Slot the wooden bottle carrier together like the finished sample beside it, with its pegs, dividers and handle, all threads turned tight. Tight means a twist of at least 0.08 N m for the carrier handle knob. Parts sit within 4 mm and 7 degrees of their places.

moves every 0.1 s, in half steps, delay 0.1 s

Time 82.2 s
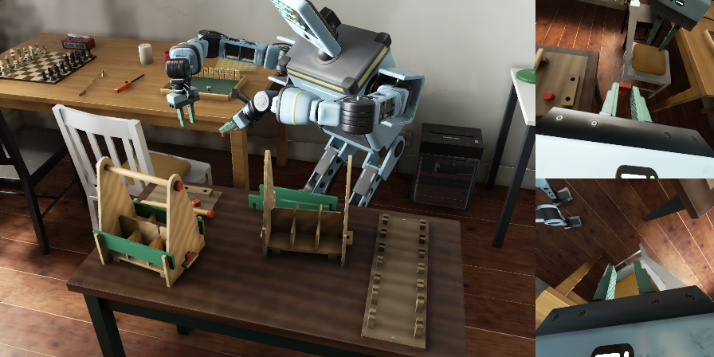C533 R418718683506600494428500431032e435669760 L455703644428561532542501591021e559663583

hold
B500501501
B500504505
B499508510
B499513515
B498518521
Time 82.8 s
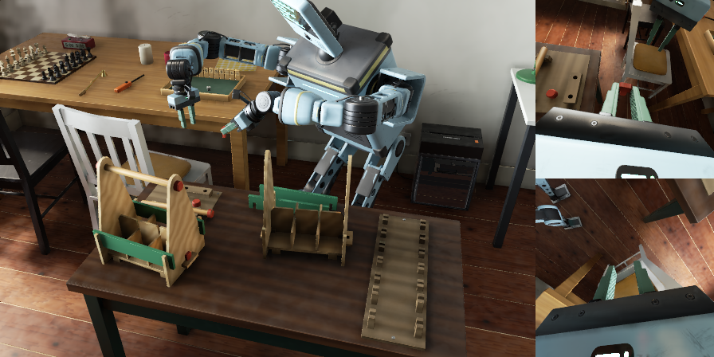C533 R420718680507600494429500430032e435669757 L457703641428562531540501592021e562663582

B498522526
B497526530
B497529533
B497531536
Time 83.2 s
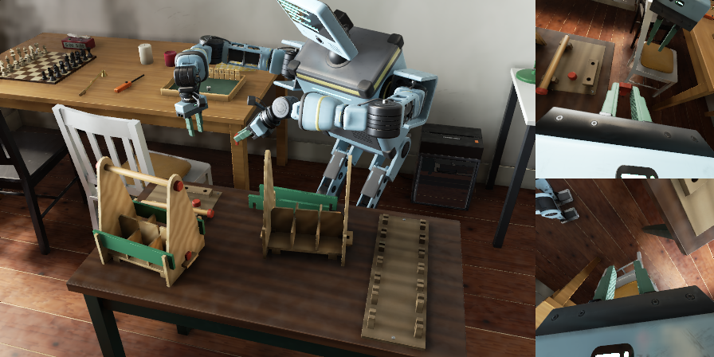C533 R430718662507600494435500424032e439669740 L470703626425561526533501594021e579663576

B496533539
B496535541
B496536542
B495536543
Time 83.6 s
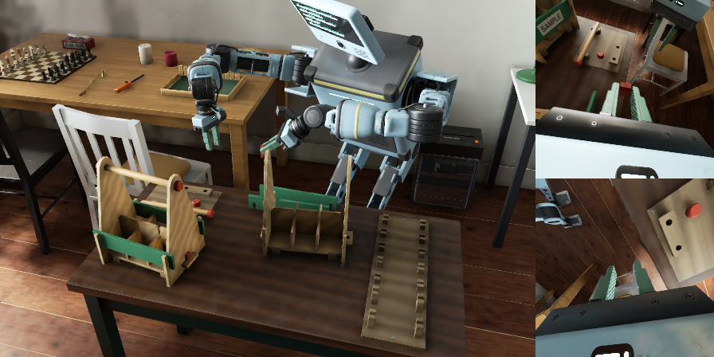C533 R448718636508600495444500417032e448669715 L492703605423561517522501598021e607664568

B495536543
B496535542
B496534540
B496532537
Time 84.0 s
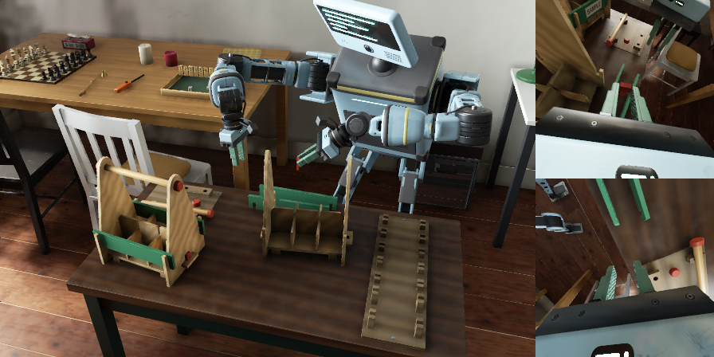C533 R473718610508600496455500410032e462669689 L520703586421561506508501600021e639664564

B497530535
B497527531
B498523527
B498519523
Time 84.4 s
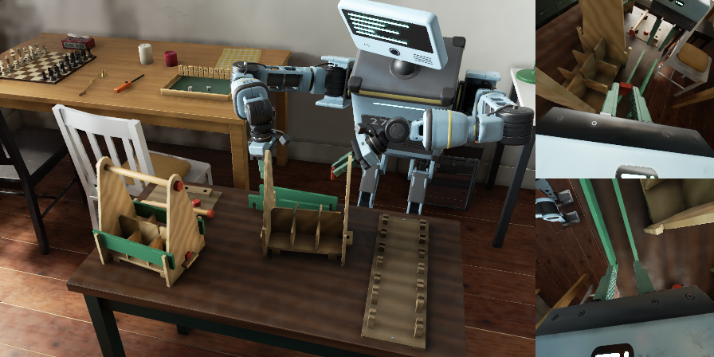C533 R495718592508600497465500406032e476668668 L545703572421561498498501600021e665663564

B499515518
B499511513
B499506507
hold
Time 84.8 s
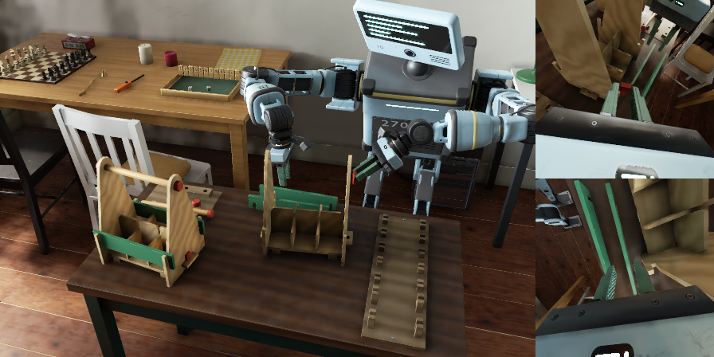C533 R507718583508600498471500404032e484668658 L558703566421561493492501600021e679663565

hold
hold
hold
hold
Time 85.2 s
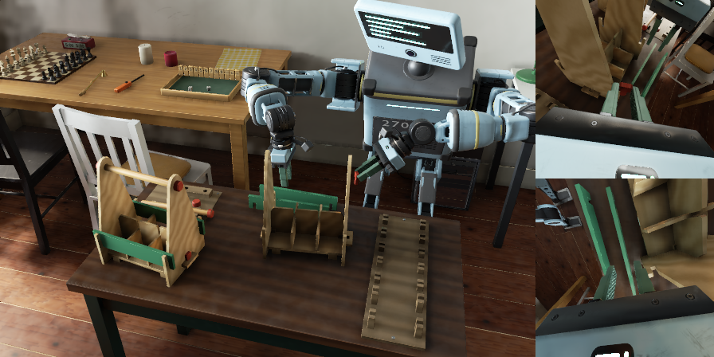C533 R508718583508600498471500404032e484669658 L559703566421561493491501600021e679663565

hold
hold
R502532500
R504562501
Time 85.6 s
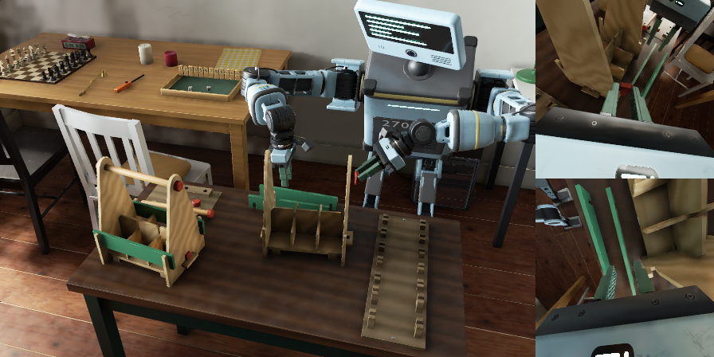C533 R508718582508600498471500404032e484669658 L559703566421561493491501600021e679663565

R504570501500498500500
R504560499500498500500
R502536502
R500510500
